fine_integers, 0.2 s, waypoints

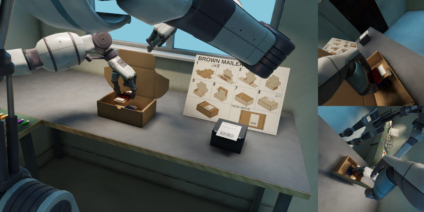R 667 -76 329, 35 51 -78, -92 35 -19, 26, tips 22 26 153, 22 91 155, 9 55 93. L 609 36 109, 14 0 -99, 8 100 1, 32, tips 21 -21 153, 22 -92 155, 9 -55 79. Base. Camera -349 -413 575, 86 26 -44, 31 -95 5
66710,-7554,32892,-14825,20050,2812,2638,2162,2574,15301,2217,9053,15467,885,5451,9303,60896,3561,10886,1272,29996,22,3175,2052,-2141,15313,2165,-9192,15460,897,-5519,7945,0,0,0

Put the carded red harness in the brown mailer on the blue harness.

66667,-7504,32872,-14824,20048,2822,2681,2151,2519,15338,2178,8981,15479,883,5453,9336,61224,2660,7409,1213,29930,36,1685,2222,-3943,15026,2361,-7436,15154,898,-5522,7936,-6,0,1
